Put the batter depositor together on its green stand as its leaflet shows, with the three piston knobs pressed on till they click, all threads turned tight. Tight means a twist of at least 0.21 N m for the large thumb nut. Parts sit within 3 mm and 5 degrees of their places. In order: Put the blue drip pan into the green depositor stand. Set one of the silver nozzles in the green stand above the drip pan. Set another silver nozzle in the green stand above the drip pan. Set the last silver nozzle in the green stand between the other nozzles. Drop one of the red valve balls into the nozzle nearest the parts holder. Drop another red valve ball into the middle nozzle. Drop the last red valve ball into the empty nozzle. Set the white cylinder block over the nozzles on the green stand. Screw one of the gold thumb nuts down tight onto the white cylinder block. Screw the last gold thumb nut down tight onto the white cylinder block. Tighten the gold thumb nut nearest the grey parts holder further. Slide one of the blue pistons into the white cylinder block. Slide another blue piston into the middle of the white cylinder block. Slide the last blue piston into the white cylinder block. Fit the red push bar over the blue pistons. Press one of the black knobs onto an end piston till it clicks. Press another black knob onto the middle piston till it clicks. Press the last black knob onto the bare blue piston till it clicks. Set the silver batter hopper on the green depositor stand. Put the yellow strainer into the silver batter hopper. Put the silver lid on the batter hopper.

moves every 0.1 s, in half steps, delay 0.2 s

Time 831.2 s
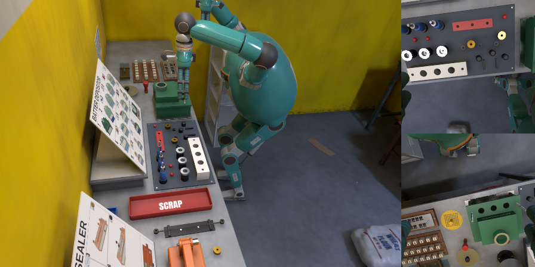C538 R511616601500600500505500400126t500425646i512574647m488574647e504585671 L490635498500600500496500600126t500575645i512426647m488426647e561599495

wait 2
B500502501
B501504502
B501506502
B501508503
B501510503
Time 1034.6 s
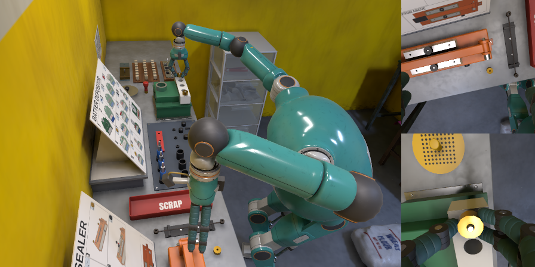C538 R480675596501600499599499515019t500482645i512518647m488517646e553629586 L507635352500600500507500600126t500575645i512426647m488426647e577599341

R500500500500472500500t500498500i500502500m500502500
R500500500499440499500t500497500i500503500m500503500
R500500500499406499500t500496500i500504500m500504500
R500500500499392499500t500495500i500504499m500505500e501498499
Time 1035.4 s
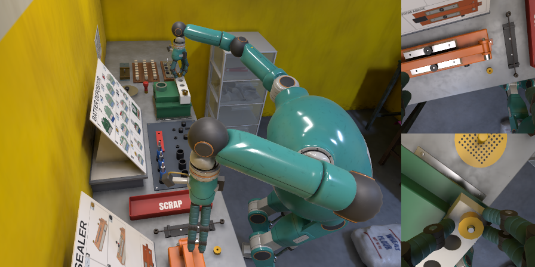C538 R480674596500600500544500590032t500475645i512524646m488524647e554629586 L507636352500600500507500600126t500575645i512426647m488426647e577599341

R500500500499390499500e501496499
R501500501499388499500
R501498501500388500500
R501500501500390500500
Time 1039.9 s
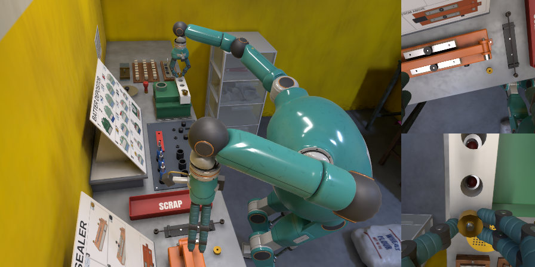C538 R481675597500600500400500501017t500483645i512518646m488516646e554630587 L507635352500600500507500600126t500575645i512426647m488426647e577599341

R496498496501590501500
R494498497501572501500
R494498497500562503500
R494498497500560503500
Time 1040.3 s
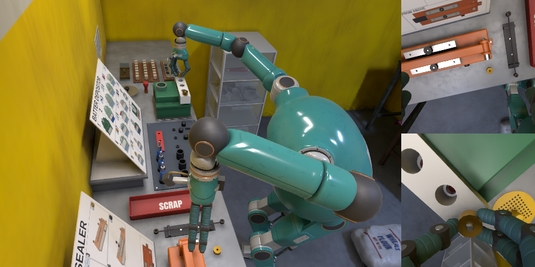C538 R481675597501600501418500558017t500483645i512518646m488516646e554630587 L507635352500600500507500600126t500575645i512426647m488426647e577599341

R493498498501560501500e496492496
R493498498500562500500
R493498498501562501500
R493498498501558501500
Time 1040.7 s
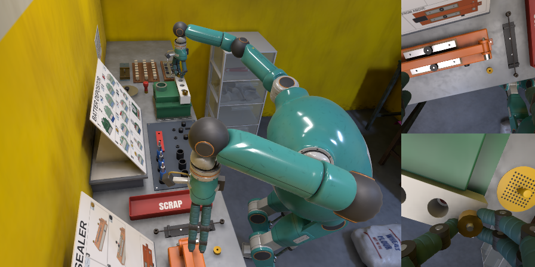C538 R481675596501600500457500590017t500483645i512517646m488516646e554629586 L507635352500600500507500600126t500575645i512426647m488426647e577599341

R494498500501544501500
R497498500500530500500t500529484i500481492m500475489
R499498501499524501500
R499498501500522503500
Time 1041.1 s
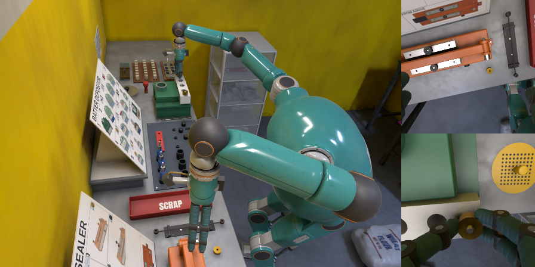C538 R480675596501600501486500599016t500484645i512515645m488517647e553629586 L507635352500600500507500600126t500575645i512426647m488426647e577599341

R500498500501520501500
R500498500500520500500
R500498500500522500500
R500498500500522500500
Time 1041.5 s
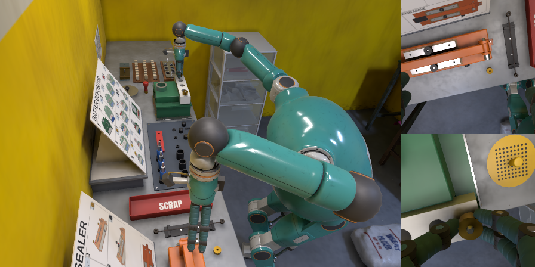C538 R480675596500600500501500600015t500484645i512515645m488518647e553629586 L507635352500600500507500600126t500575645i512426647m488426647e577599341

R500498500500522500500
R500498500500522500500
R500498500500522500500
R500498500500522500500i500483492m500473487
